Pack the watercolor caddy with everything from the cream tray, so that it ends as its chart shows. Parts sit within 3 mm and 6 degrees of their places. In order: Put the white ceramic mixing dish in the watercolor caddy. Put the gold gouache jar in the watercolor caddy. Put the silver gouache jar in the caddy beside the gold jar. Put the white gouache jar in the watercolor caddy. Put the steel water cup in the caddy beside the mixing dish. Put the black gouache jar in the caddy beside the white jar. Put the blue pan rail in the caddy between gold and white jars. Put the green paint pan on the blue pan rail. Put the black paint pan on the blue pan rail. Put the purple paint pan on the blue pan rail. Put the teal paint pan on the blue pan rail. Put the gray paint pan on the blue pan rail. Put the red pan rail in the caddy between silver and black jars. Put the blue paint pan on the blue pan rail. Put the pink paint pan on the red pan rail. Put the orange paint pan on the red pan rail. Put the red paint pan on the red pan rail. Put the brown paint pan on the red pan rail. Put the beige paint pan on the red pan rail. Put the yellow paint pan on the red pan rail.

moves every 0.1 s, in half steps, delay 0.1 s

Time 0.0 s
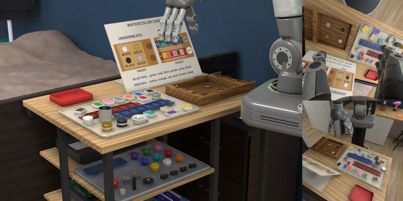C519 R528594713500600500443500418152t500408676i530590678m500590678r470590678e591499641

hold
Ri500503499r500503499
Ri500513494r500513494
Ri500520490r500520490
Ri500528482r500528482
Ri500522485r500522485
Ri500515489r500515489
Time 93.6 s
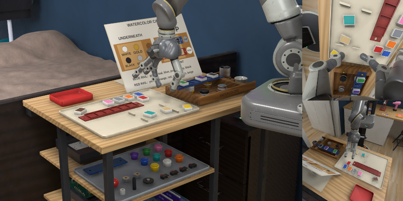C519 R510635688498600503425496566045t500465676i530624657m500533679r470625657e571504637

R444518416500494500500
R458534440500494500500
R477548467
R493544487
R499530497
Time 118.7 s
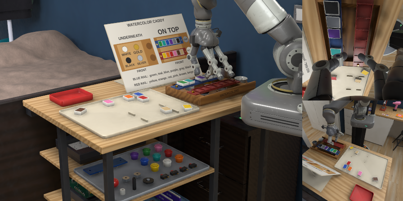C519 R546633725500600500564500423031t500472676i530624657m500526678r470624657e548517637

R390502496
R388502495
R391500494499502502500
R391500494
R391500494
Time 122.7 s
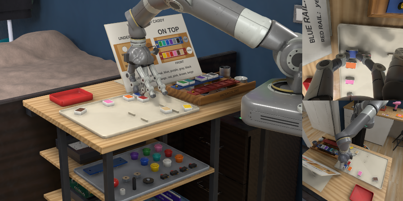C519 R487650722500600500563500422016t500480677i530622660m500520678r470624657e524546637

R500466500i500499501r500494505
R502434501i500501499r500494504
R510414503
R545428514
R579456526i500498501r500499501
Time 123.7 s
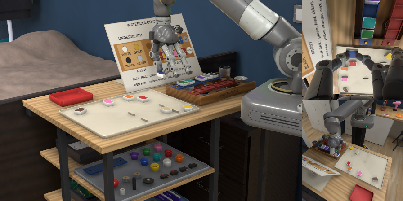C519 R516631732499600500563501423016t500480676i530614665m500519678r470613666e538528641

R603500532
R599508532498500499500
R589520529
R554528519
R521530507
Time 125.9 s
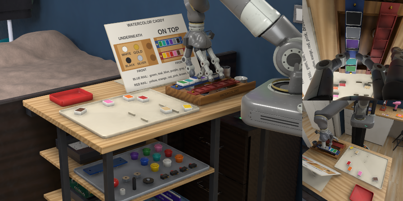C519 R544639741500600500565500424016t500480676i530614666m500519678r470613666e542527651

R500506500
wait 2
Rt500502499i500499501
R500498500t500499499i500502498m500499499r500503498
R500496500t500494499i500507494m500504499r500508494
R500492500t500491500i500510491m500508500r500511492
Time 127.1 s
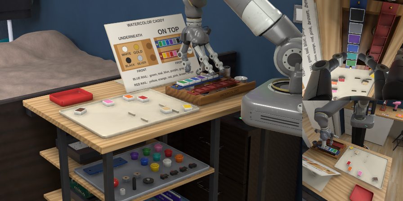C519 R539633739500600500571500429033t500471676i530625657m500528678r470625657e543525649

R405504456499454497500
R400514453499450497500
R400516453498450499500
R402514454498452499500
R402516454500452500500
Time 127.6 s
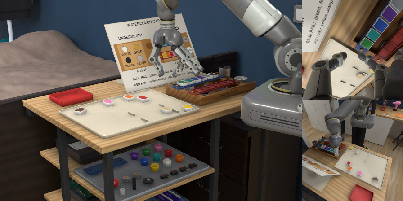C519 R510635725502600500596498473034t500471676i530625657m500528678r470625657e540526641

R401516452500450500500
R401514452500450500500
R402514454500452500500
R402514454500452500500
R402514454500450500500
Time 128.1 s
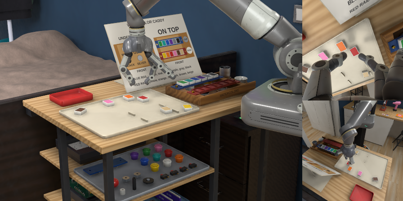C519 R482639712503600501598496520034t500471676i530625657m500528678r470625657e533532638

R405514454500452500500
R408520456500454500500
R418524461499458502500
R446526474499472502500
R472524489501488503500
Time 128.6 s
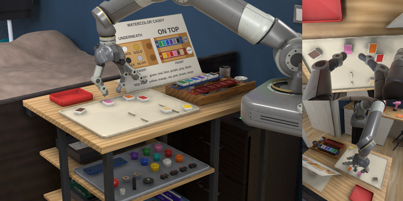C519 R460644702504600502583496556034t500471676i530625657m500528678r470625657e527541638

R490514497501496503500
hold
hold
hold
R500504500
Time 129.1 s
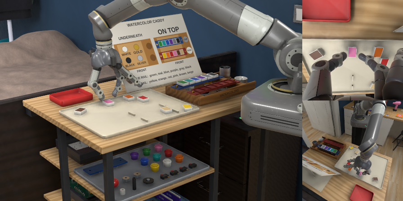C519 R458646701503600502581496559034t500471676i530625657m500528678r470625657e526543638

R500510500
R502518501
R502524501
R500520500
R500512500
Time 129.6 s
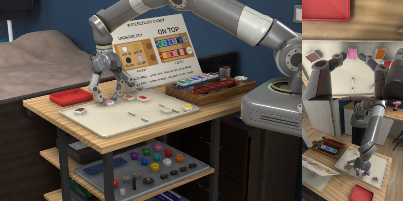C519 R458651701503600502581496559034t500471676i530625657m500528678r470625657e525545638

R500506500
hold
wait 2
Rt500505500m500495500
hold
Rt500505500
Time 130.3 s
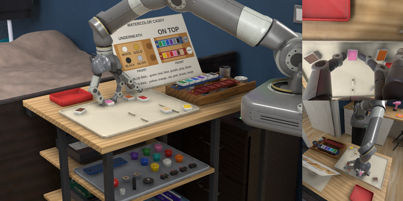C519 R458652701503600502581496559033t500471676i530625657m500527678r470625657e524546638

Rt500502500m500495500
Rt500502499i500499501m500496499r500499501
Ri500497503r500496503
R500494500t500503499i500496504r500495504
R502480501i500495504r500496504
R518466505r500494505
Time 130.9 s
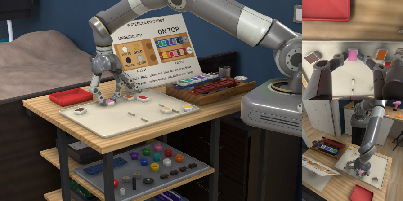C519 R458650701503600503581496559026t500474676i530620661m500524678r470620661e525545638

R546458512m500497499r500494505
R574460519t500502499r500496503
R594468525500498500500
R603478528
R605482529499498497500i500504497r500498501
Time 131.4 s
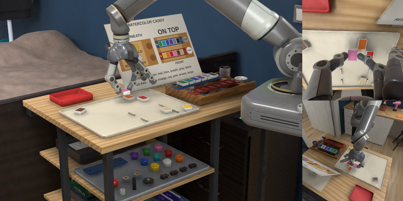C519 R479641707502600503580497559026t500474676i530614666m500524678r470615665e536529637

R603482528499498497500
R603482528499498497500
R606482527499498497500
R605482529
R603482528500498500500
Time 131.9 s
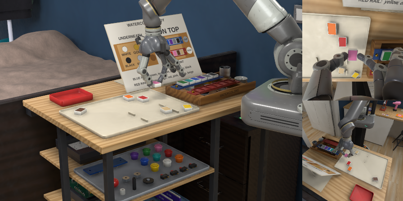C519 R508636714503600502579496561026t500474676i530618663m500524678r470613666e550516639

R605484529
R605484529499498497500
R603482528499498497500
R603482528501498498500
R606482527501498498500
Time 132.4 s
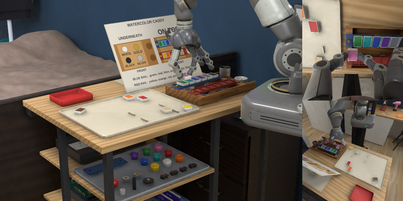C519 R534632721502600503578497563026t500474676i530618663m500524678r470613666e561509642

R606484527499498497500
R603488528498498499500
R589506525500498500500
R564538517
R534552510
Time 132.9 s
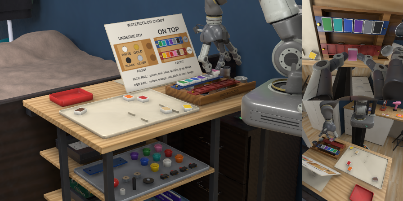C519 R563633728502600503576497564026t500474676i530618663m500524678r470613666e573505648

R511544504
R503524499
R500508500
hold
hold
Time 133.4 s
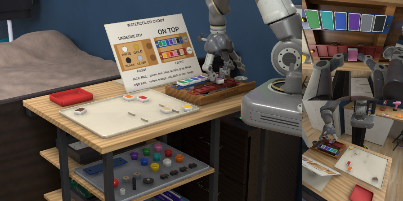C519 R564639729503600503577496564026t500474676i530618663m500524678r470613666e570508651

hold
R499504497
R499508497
R501510498
R500510500
R500510500
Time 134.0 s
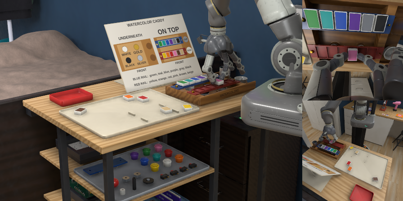C519 R564641728503600503577496564026t500474676i530618663m500524678r470613666e569508652

R500508500
R501506498
hold
R500500500
hold
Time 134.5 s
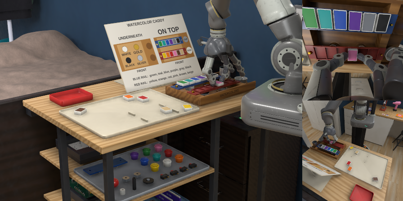C519 R564643728503600503577496564026t500474676i530618663m500524678r470613666e569509652

hold
Rt500501500m500499500
R500498500t500499500m500501500
R500496500t500498500m500502500
R500494500t500497500m500503500
R500484500e499498490
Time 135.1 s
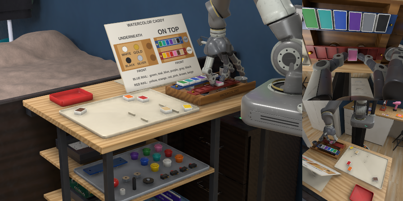C519 R564642728503600503577496564029t500473676i530618663m500525678r470613666e569508652

R496472500500502500500i500503497r500506496
R473458494500514500500i500505496r500509494
R446454490500528500500i500505495r500509493
R418470486498544499500i500505496r500505495
R399494485497556501500i500505496r500504497
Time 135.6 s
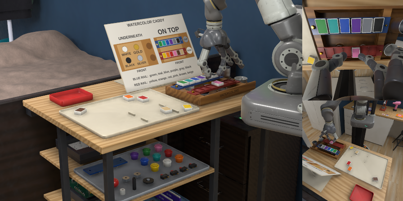C519 R556632727503600503586496551033t500471676i530620661m500527678r470621661e566508645

R390506484499558502500r500505496
R391506482499558502500
R392504481499558502500i500502498r500502498
R392506483501558503500
R392506483501558503500r500502498
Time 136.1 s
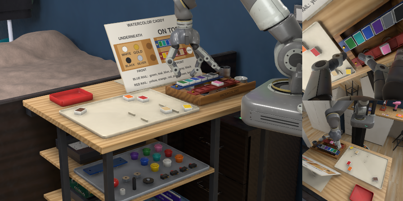C519 R526633722503600500600497497033t500471676i530624657m500527678r470623658e548518639

R393506482501560503500
R392506481501560503500
R393506482501558503500
R392506483501558503500
R394510484501556503500
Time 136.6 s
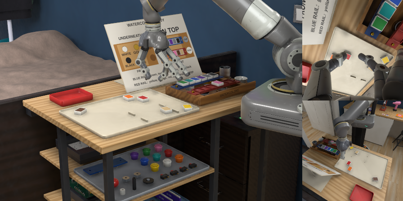C519 R496635718501600500582499442033t500471676i530625657m500527678r470623659e531534633

R408526485501548503500
R431542489501540503500
R462542495501522503500
R489534499
R503518502501500503500
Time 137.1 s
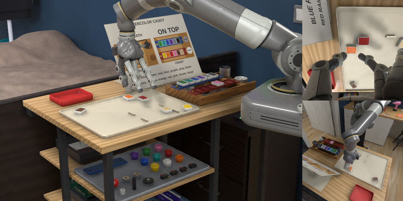C519 R477643715501600500557499418033t500471676i530625657m500527678r470623659e523546632

hold
hold
hold
R500502500t500504500m500495500r500502498
R500504500t500503500i500498502m500495499r500501499
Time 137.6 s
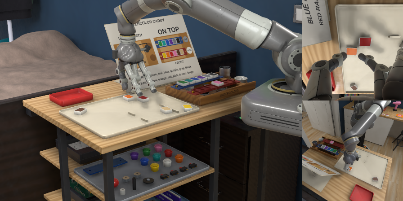C519 R477645715500600500557500418033t500471676i530625657m500527678r470623659e523547632

R500510500t500503500i500500499m500496500r500502498
R500514500t500502499i500499501m500496499r500502498
R500518500t500503499i500496503r500499500
R502516501t500501500i500501499m500500501r500504496
R502512501m500501501
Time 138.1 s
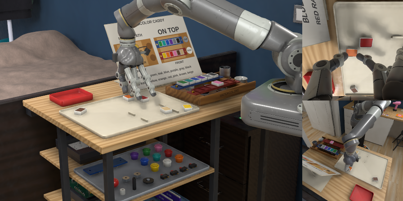C519 R477648715500600500557500418023t500475675i530622659m500521677r470619662e522548632

R502506501r500505496
Rr500505496
R500500500r500504496
Rr500502498
Rr500502498
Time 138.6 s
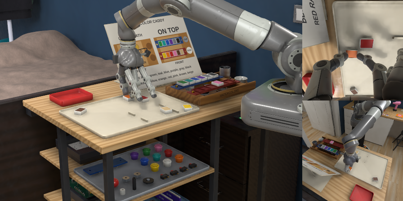C519 R477650715500600500557500418024t500475676i530624657m500522679r470622659e522549632

Rt500504500m500495499
Rm500494499
Rt500505500
Rt500504500m500495500
Rt500501500m500499500r500502498
Rt500502499i500497503m500497499r500500499
Ri500495504r500499501
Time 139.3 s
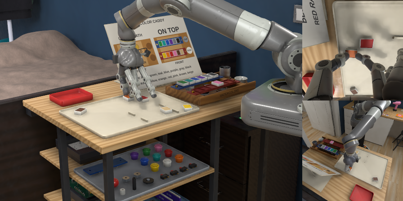C519 R477650715500600500557500418016t500478676i530624657m500518678r470622659e522549632

R500486500i500494505r500498501
R504470500i500493505
R527452501i500495504r500499501
R552444501500498500500i500496504r500495504
R579452503500496500500
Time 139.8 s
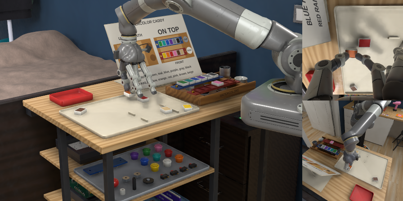C519 R481642715499600500557500418016t500478676i530616663m500518678r470619662e525542630

R598470504i500497502r500498502
R605480504499496497500i500500499r500499500
R608480503499496497500
R608480503498496499500i500499500
R610480504r500499501
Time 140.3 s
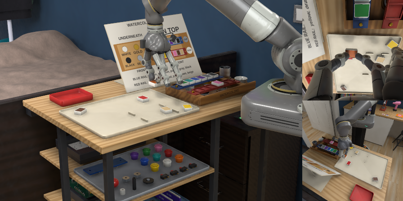C519 R509634716499600500560501420016t500478676i530615664m500518678r470614665e537526628

R610482504499496497500
R609482506
R609482506501496498500
R607486505
R592508503499498497500
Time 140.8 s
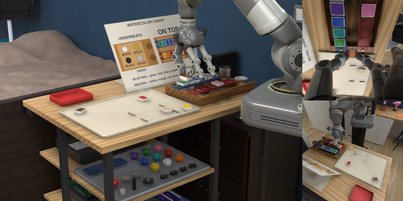C519 R536630716499600500563501422016t500478676i530613666m500518678r470613666e548516629

R571530503499498497500
R537538503
R513532501
R502518501
hold
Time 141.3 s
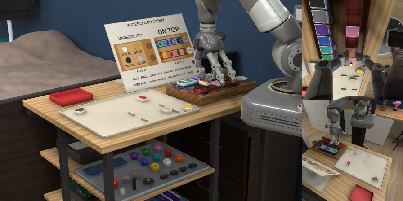C519 R552637717500600500564500423016t500478676i530613666m500518678r470613666e551515633

hold
hold
R498504499500498500500
R501508498500496500500
R501510498
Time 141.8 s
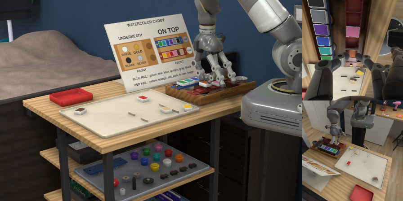C519 R552637717500600500564500424016t500478676i530613666m500518678r470613666e550515633

R500510500
R500510500
R500508500
R500504500
hold
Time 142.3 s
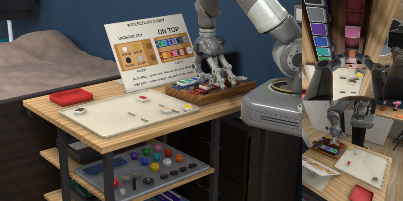C519 R552640717500600500565500424016t500478676i530613666m500518678r470613666e549516635

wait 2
R500498500t500499500i500503498m500500499r500503498
R500496500t500495500i500507495m500506500r500508494
R500494500t500492500i500511492m500509500r500510491
R500488500i500510493m500509500r500508493
R497478501m500506500
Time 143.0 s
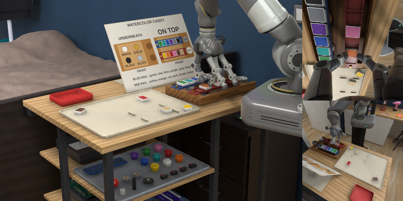C519 R552638717500600500565500424029t500472676i530623658m500525678r470621661e550515634

R480466498r500503497
R459462495r500505496
R429482492498502499500
R405506493
R392520492498502499500
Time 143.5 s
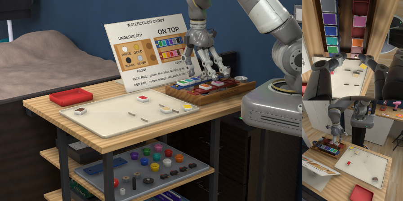C519 R537633716500600500565499424034t500470676i530623658m500528678r470623659e546517629

R391522490498502499500
R394522489498502499500
R393522491
R393522491500502500500
R397522491499504502500
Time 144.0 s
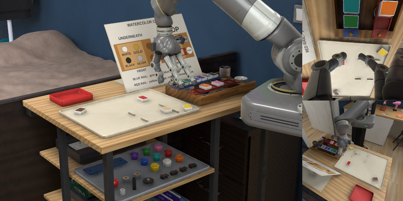C519 R507639713503600498563497422034t500470676i530623658m500528678r470623658e533531628

R412526494
R431530496499502502500
R458528497
R482522499
R496510500
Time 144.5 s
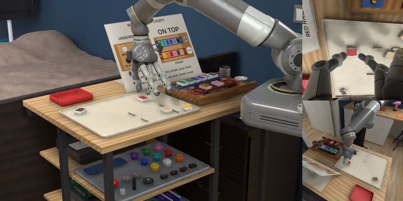C519 R491646712503600497561496421034t500470676i530623658m500528678r470623658e526540629

hold
hold
hold
R502502501t500494500m500506500
R502506501
R500512500
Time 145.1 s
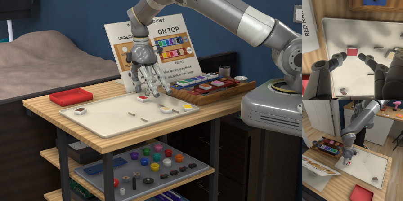C519 R491647712502600497561497421038t500468676i530623658m500530678r470623658e526541629

R499516502
R499518502
R500518500
R503512499
R502506501
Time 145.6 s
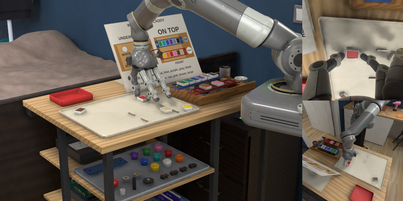C519 R491651712502600497561497421046t500464676i530623658m500533678r470623658e525543630

hold
R500502500
hold
R500500500
Rt500504500m500496500r500501499
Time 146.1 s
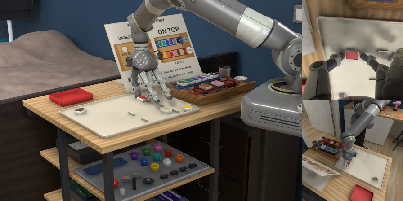C519 R491652712502600497561497421046t500464676i530623658m500533678r470623658e524543630

Rt500505500m500495500
Rt500505500
Rt500505500m500495500r500502498
Rt500501500m500495500
Rt500502499i500501499m500497499r500502498
R500498500t500502499i500498501m500497499r500499500
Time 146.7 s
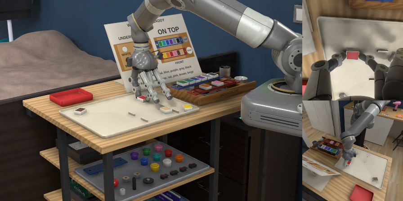C519 R491652712502600497561497421037t500469676i530623658m500529678r470622659e524543630

R500488500i500497502r500498501
R500470500t500504499i500497502m500496499r500498501
R500444500r500501499
R506424501
R537428504i500504497r500504497
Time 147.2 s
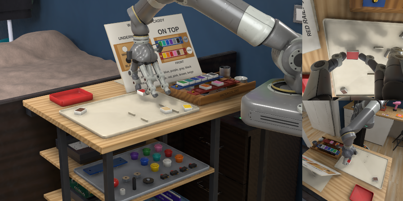C519 R491640712502600498561497421036t500469676i530614666m500529678r470615666e528538629

R571446512
R593472518498498499500
R604490519
R608498519
R611500518501498498500
